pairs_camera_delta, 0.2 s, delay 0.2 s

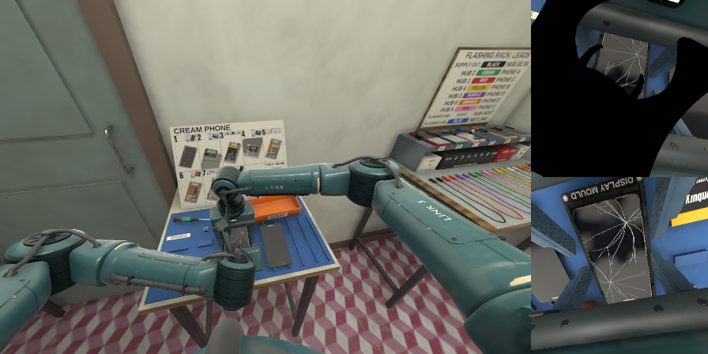R -87 183 530, 0 82 58, -98 12 -17, 82. L -78 206 490, -14 18 97, 98 -11 16, 86. Base. Camera 481, 0 -82 -58

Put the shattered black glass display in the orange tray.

R: position x=+0 y=+1 z=+0 | L: position x=+0 y=+5 z=+4 rotation rx=-0.1 ry=+0.0 rz=+0.0
